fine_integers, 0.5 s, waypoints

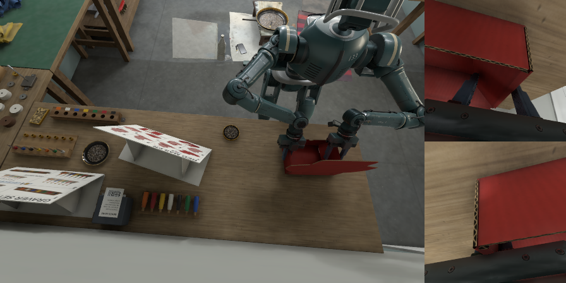R 470 -125 24, 52 2 -85, -6 100 -1, 9. L 460 90 56, 55 2 -84, -5 100 -1, 59. Base. Camera 773 -484 906, -38 -1 -93, -7 100 2
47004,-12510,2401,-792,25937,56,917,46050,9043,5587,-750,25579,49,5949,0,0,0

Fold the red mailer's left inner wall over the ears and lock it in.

47146,-12487,1084,-764,25671,-109,705,46180,9683,3396,-740,25640,49,1902,-1,6,1
